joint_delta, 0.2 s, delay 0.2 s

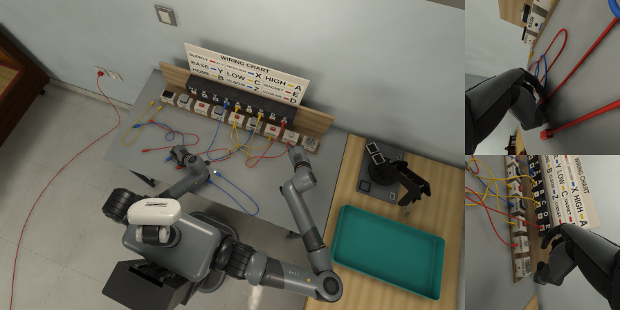R joints 5 84 -14 130 46 -40 3, 569 -300 1006, 47 -25 -84, 66 73 15, 16, tips 17 24 108, 26 69 109, 6 44 74, -13 40 66. L joints -8 9 -32 108 -51 -108 55, 388 264 805, -29 46 -84, -70 -70 -14, 2, tips 17 -31 108, 25 -56 109, 6 -43 74, -13 -40 66. Torso joints 646. Base. Camera 95 -193 2108, 31 14 -94, 41 -91 0

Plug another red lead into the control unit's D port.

R500500500500500500500501t500500500i500500500m500500499r500500500 L514503498528493478455498t502488496i499510495m500500495r500500495 B500500500
